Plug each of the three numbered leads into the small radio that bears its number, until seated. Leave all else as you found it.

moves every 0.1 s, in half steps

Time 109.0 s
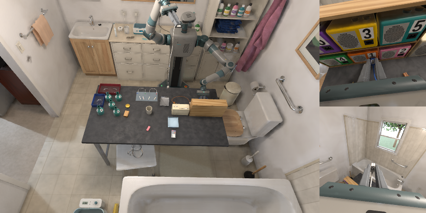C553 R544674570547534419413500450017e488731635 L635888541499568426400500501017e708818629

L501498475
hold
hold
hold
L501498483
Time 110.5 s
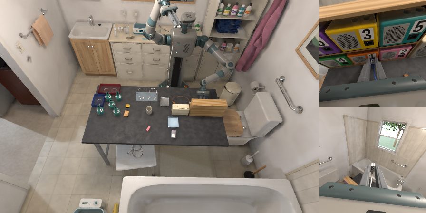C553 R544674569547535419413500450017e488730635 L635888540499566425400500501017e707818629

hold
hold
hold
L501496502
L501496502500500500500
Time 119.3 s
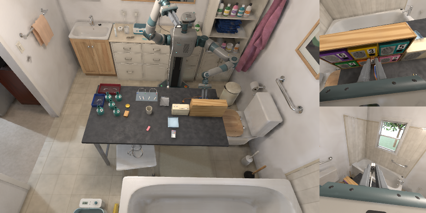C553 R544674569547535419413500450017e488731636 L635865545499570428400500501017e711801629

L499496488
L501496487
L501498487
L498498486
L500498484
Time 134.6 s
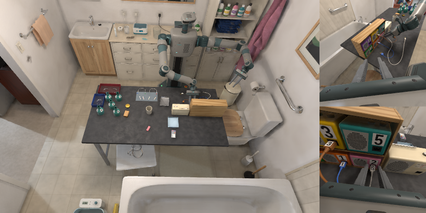C553 R607888540499565424400500502038e527820608 L707839576441564451436500577038e749795695

hold
hold
R498494507
R498490515
R498480523
R498470532
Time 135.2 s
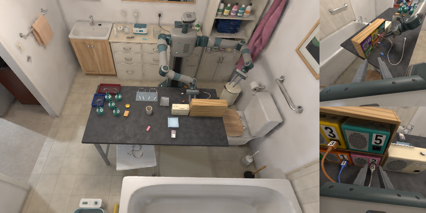C553 R607886543499565424400500502038e527820608 L707839576441564451437500577038e749795695

R500456546
R500444560
R500434575
R497430580e494462493
R498432575
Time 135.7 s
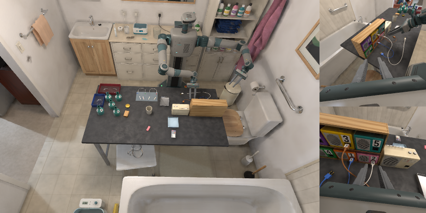C553 R607875556499564424400500501038e524814607 L707839576441564451437500577038e749795695

R498442567
R498458551
R497474534
R499486517
R498492509
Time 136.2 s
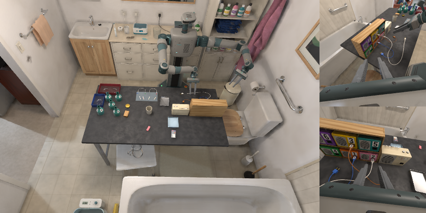C553 R607866566499565424400500502038e524809606 L707839576441564451436500577038e749795695

hold
hold
hold
hold
hold
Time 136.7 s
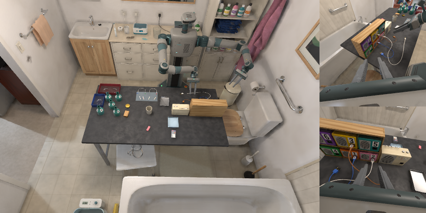C553 R607866566499565424400500502038e525809606 L707839576441564451437500577038e749795695

hold
hold
hold
hold
hold
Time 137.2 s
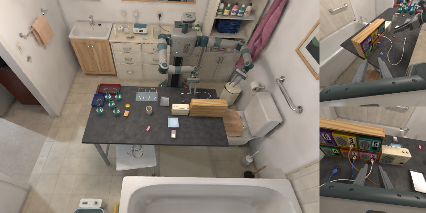C553 R607866566499565424400500502038e525809606 L707839576441564451437500577038e749795695

done
